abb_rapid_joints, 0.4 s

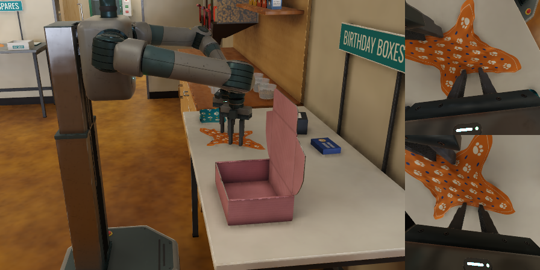R joints 80 11 -106 94 78 -73 26, 549 23 813, 0 0 -100, 86 -51 0, 36. L joints 85 35 -113 109 76 -67 -43, 534 170 813, 0 0 -100, -86 51 0, 36. Torso joints 746. Base. Camera 254 -1580 1474, 9 93 -36, 100 -10 -1
T_ROB_R: MoveAbsJ [80.3,11.4,-106.3,93.9,78.4,-72.6,26.3], vmax, fine, tool0;
T_ROB_R: g_MoveTo 36.1;
T_ROB_L: MoveAbsJ [84.6,35.3,-113.4,109.2,76.0,-66.8,-43.0], vmax, fine, tool0;
T_ROB_L: g_MoveTo 36.0;
Set_torso [745.7];
Set_base [0.0,0.0,0.0];

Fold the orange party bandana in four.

T_ROB_R: MoveAbsJ [81.7,13.9,-108.2,95.9,79.1,-71.2,15.4], vmax, fine, tool0;
T_ROB_L: MoveAbsJ [84.7,36.0,-113.2,107.2,77.0,-66.6,-35.1], vmax, fine, tool0;
Set_torso [743.6];
Set_base [-0.1,0.1,0.0];
